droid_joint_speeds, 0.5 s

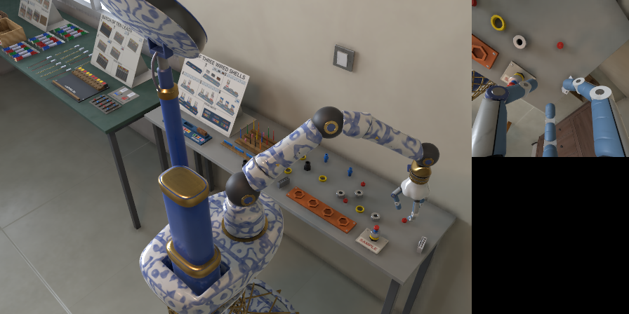R joints 28 47 -25 73 20 65 26, 480 -378 917, -1 0 -100, 18 -98 -1, 48, tips 0 -32 147, 28 16 146, -27 16 146. Torso joints 516. Base. Camera -646 -732 2099, 51 55 -66, 70 -71 -4

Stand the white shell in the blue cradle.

[-0.01, -0.01, 0.00, 0.01, 0.00, -0.01, 0.00, 0.66, 0.000, 0.000, 0.000, 0.000, 0.000, 0.000, 0.000, 0.000, 0.000, 0.000, 0.000, -0.162, 0.000]
